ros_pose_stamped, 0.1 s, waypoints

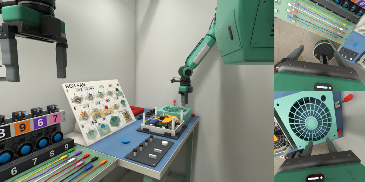R 245 -622 114, -3 -12 -99, -29 -95 12, 48. L 529 228 322, 0 0 -100, 0 -100 0, 110. Base. Camera 228 511 336, 29 -95 -13, -96 -30 1
right_pose: {position: {x: 0.2453, y: -0.6225, z: 0.1140}, orientation: {x: 0.987, y: -0.146, z: -0.005, w: 0.060}}
right_gripper: {position: 0.0479}
left_pose: {position: {x: 0.5293, y: 0.2279, z: 0.3220}, orientation: {x: -1.000, y: 0.000, z: 0.001, w: 0.000}}
left_gripper: {position: 0.1100}
base: {forward: 0.0000, left: 0.0000, turn_left: 0.000}

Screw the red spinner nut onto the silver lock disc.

right_pose: {position: {x: 0.2241, y: -0.6661, z: 0.1138}, orientation: {x: 0.899, y: -0.430, z: 0.017, w: 0.073}}
left_pose: {position: {x: 0.5291, y: 0.2286, z: 0.3221}, orientation: {x: -1.000, y: 0.000, z: 0.000, w: 0.000}}
